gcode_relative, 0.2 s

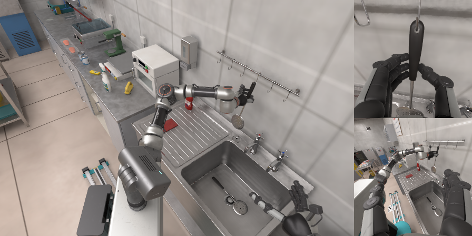R 504 -57 904, -18 97 -18, 98 16 -12, 126, tips 0 -75 145, 23 74 147, 0 74 147, -23 74 147. L 662 646 736, 74 63 -23, 65 -76 -3, 16, tips 0 19 145, 23 -16 147, 0 -15 147, -23 -13 147. Base. Camera 181 -361 1548, 3 72 -70, 100 -5 -1

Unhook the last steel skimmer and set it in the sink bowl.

T2 G91 G1 X-8.0 Y-5.7 Z4.0 A-3.7 B5.8 C-0.1 S0.9
